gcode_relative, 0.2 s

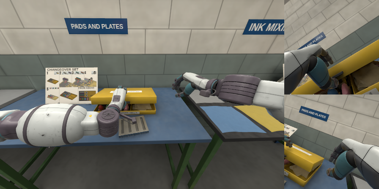R 731 -191 1064, 51 34 -79, 81 12 58, 25, tips 21 35 153, 30 81 154, 6 81 155. L 782 117 984, 81 2 -59, -59 -2 -81, 58, tips 22 -18 153, 30 -97 155, 6 -97 155. Base. Camera 258 0 1300, 88 0 -48, 0 -100 0

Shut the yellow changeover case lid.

T1 G91 G1 X0.0 Y0.0 Z0.0 A0.0 B0.0 C0.0 S25.2
T2 G91 G1 X-2.9 Y0.0 Z-14.1 A0.0 B0.3 C0.0 S56.4
